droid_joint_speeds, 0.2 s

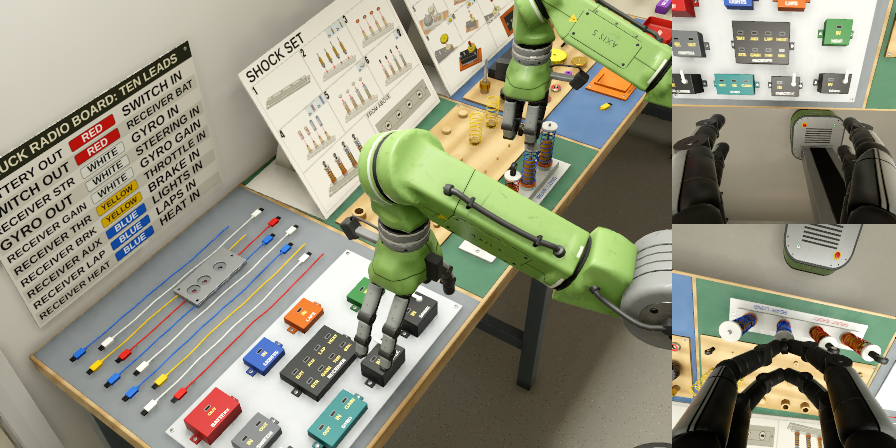R joints -7 5 45 63 118 151 22, 539 -142 130, 0 0 -100, -22 98 0, 1, tips 18 -8 146, 18 9 147, -18 5 145, -18 -5 145. L joints 16 -14 67 63 114 155 -172, 471 311 152, 0 0 -100, 0 -100 0, 126, tips 18 74 147, 18 -74 147, -18 -74 147, -18 74 147. Torso joints 810. Base. Camera 117 815 910, 49 -54 -69, -79 -61 -8

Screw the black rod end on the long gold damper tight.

[0.08, 0.13, -0.35, 0.32, -0.25, 0.30, 1.88, 1.00, 0.000, 0.000, 0.000, 0.000, 0.000, 0.000, 0.000, 0.000, 0.000, 0.000, 0.000, 0.000, 0.00, 0.00, 0.01, 0.00, 0.00, 0.00, 0.00, 0.00, 0.000, 0.000, 0.000, 0.000, 0.000, 0.000, 0.000, 0.000, 0.000, 0.000, 0.000, 0.000, -0.001, 0.000, 0.000, 0.00]
